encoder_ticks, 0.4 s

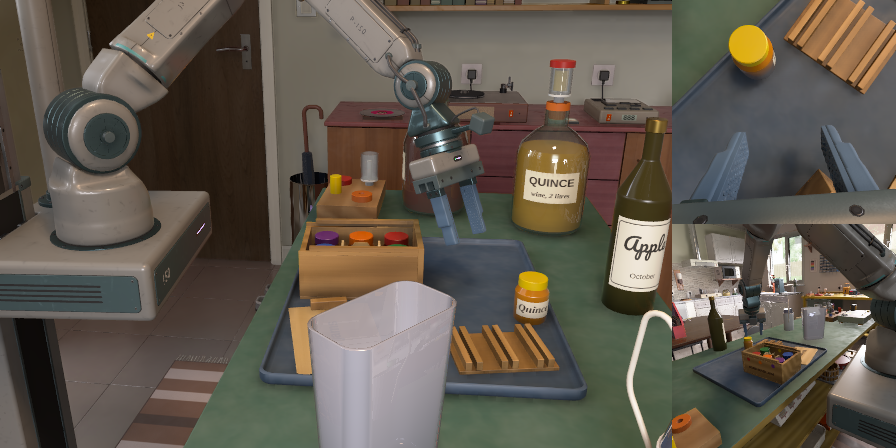R joints -43 44 -52 108 35 29 18, 613 -18 125, 29 -26 -92, -68 -74 0, 57. Torso joints 515. Camera 478 -916 466, -6 94 -35, 100 6 -1
1564,2547,1461,3271,2449,2374,2257,57,515

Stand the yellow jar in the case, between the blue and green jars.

1637,2647,1472,3146,2479,2300,2230,57,515
